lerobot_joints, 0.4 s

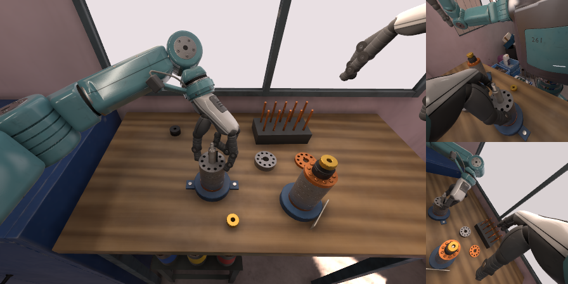R joints 108 63 -50 122 95 -97 35, 437 -245 1124, 0 0 -100, 91 42 0, 96, tips 15 -12 123, 21 106 124, 4 106 125. L joints 93 13 -72 73 120 -94 -40, 439 5 950, -38 16 -91, 38 92 0, 35, tips 15 -12 124, 15 -79 125, 7 -45 63. Torso joints 212. Base. Head 1 46. Camera 190 1 1266, 69 1 -72, 2 -100 0
{"right_j1.pos": 108.3, "right_j2.pos": 62.8, "right_j3.pos": -49.6, "right_j4.pos": 121.6, "right_j5.pos": 95.3, "right_j6.pos": -97.0, "right_j7.pos": 35.4, "right_grip.pos": 100, "right_thumb_x.pos": 15.0, "right_thumb_y.pos": -12.0, "right_thumb_z.pos": 123.1, "right_index_x.pos": 21.2, "right_index_y.pos": 105.6, "right_index_z.pos": 124.2, "right_middle_x.pos": 4.0, "right_middle_y.pos": 106.3, "right_middle_z.pos": 125.3, "left_j1.pos": 93.2, "left_j2.pos": 13.0, "left_j3.pos": -72.5, "left_j4.pos": 73.2, "left_j5.pos": 119.7, "left_j6.pos": -94.4, "left_j7.pos": -40.4, "left_grip.pos": 36, "left_thumb_x.pos": 15.4, "left_thumb_y.pos": -12.4, "left_thumb_z.pos": 124.4, "left_index_x.pos": 15.4, "left_index_y.pos": -78.9, "left_index_z.pos": 125.4, "left_middle_x.pos": 6.7, "left_middle_y.pos": -44.9, "left_middle_z.pos": 63.0, "t1.pos": 212.3, "forward.pos": 0.0, "left.pos": 0.0, "turn_left.pos": 0.0, "pan.pos": 1.0, "tilt.pos": 46.1}

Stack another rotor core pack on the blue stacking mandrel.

{"right_j1.pos": 108.3, "right_j2.pos": 62.8, "right_j3.pos": -49.6, "right_j4.pos": 121.6, "right_j5.pos": 95.3, "right_j6.pos": -97.0, "right_j7.pos": 35.4, "right_grip.pos": 100, "right_thumb_x.pos": 15.0, "right_thumb_y.pos": -12.0, "right_thumb_z.pos": 123.1, "right_index_x.pos": 21.2, "right_index_y.pos": 105.6, "right_index_z.pos": 124.3, "right_middle_x.pos": 4.0, "right_middle_y.pos": 106.3, "right_middle_z.pos": 125.3, "left_j1.pos": 93.1, "left_j2.pos": 13.0, "left_j3.pos": -72.5, "left_j4.pos": 73.1, "left_j5.pos": 119.6, "left_j6.pos": -94.3, "left_j7.pos": -40.5, "left_grip.pos": 48, "left_thumb_x.pos": 16.1, "left_thumb_y.pos": -1.9, "left_thumb_z.pos": 124.3, "left_index_x.pos": 15.5, "left_index_y.pos": -89.5, "left_index_z.pos": 125.5, "left_middle_x.pos": 6.7, "left_middle_y.pos": -43.9, "left_middle_z.pos": 67.0, "t1.pos": 212.3, "forward.pos": -0.2, "left.pos": 0.0, "turn_left.pos": 0.0, "pan.pos": 0.9, "tilt.pos": 46.0}
